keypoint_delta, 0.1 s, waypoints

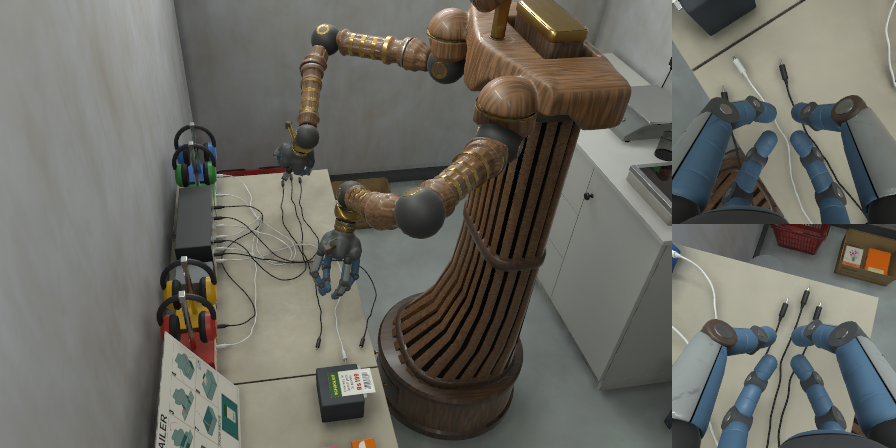R -158 1245 1847, -25 80 55, 88 43 -22, 31, tips 0 -25 179, 25 0 179, 0 25 179, -25 0 179. L -3 1246 1223, -19 88 -43, -90 -34 -29, 30, tips 0 25 179, 25 0 179, 0 -25 179, -24 0 178. Base. Camera 1381, 0 63 77, 100 -1 0

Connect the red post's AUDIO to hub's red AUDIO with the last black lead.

R474544583539516503525508485i501500500m500500500r500500501 L475550443515501492505499496t500500501i499500501m500500500r500499500 B500500500
